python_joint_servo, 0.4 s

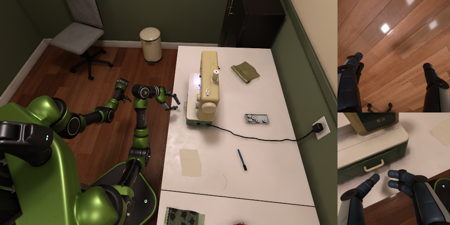R joints -45 43 95 -45 -96 161, 598 59 816, 32 -61 -73, -90 -44 -3, 18, tips 0 -40 147, 12 -3 138, -12 -6 136. L joints 41 33 51 -27 -113 -45, 442 593 405, 0 0 -100, -100 0 0, 126, tips 0 75 145, 12 -74 147, -12 -74 147. Torso joints 260. Camera 239 -391 1690, 30 44 -85, 78 -63 -4
right.servo_j([-0.787, 0.743, 1.659, -0.794, -1.667, 2.804])
right.gripper.move(0.018)
right.move_thumb(0.000, -0.040, 0.147)
right.move_index(0.012, -0.003, 0.138)
right.move_middle(-0.012, -0.006, 0.136)
left.servo_j([0.711, 0.569, 0.888, -0.474, -1.978, -0.784])
left.gripper.move(0.126)
left.move_thumb(0.000, 0.075, 0.145)
left.move_index(0.012, -0.074, 0.147)
left.move_middle(-0.012, -0.074, 0.147)
torso.move(0.260)

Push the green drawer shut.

right.servo_j([-0.803, 0.778, 1.662, -0.809, -1.702, 2.785])
right.gripper.move(0.017)
right.move_thumb(0.000, -0.039, 0.146)
right.move_index(0.012, -0.004, 0.138)
left.servo_j([0.712, 0.569, 0.888, -0.474, -1.978, -0.784])
